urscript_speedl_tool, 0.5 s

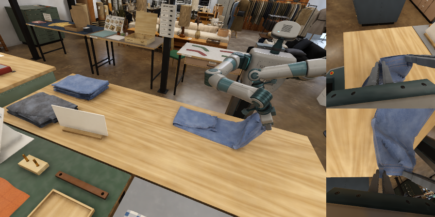R 639 575 640, 60 79 13, 15 -27 95, 11. L 682 578 757, 41 80 -43, -47 -22 -85, 11. Base. Camera 1617, 5 61 79, 100 -8 0

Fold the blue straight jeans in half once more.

speedl(in_tool([0.001, 0.005, -0.019, -0.01, -0.02, -0.01]), a=5) # right
rq_move(239) # right
speedl(in_tool([0.000, 0.005, -0.018, 0.00, 0.02, 0.00]), a=5) # left
rq_move(239) # left
set_base([0.000, 0.000, 0.000])
